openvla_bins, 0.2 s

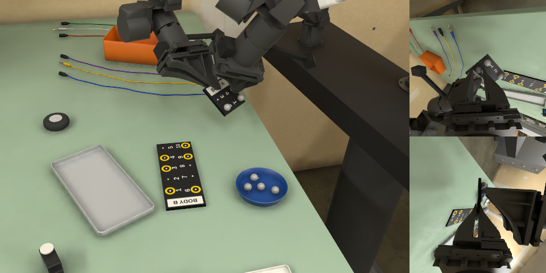R 22 -104 909, 44 86 -25, 46 -46 -76, 5. L 66 -106 908, -47 45 76, 13 89 -44, 21. Camera 563, 3 -80 -60

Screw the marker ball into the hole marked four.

128 128 128 128 128 128 0 128 132 131 164 94 67 71
